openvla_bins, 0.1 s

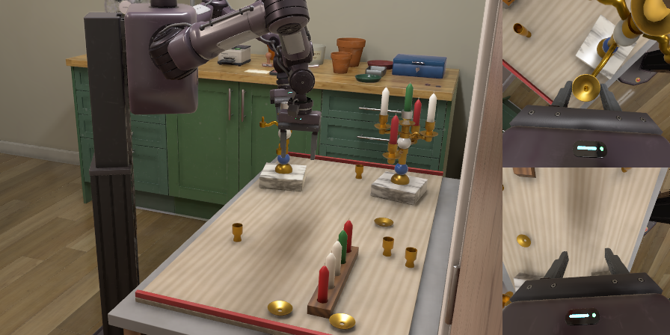R 131 -38 1634, -1 94 33, -98 -8 19, 70. L 130 -147 2001, 7 99 10, -95 10 -30, 53. Base. Camera 729, 1 -94 -34

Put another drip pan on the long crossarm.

128 128 128 128 128 128 163 128 128 128 128 128 128 162 128 128 128
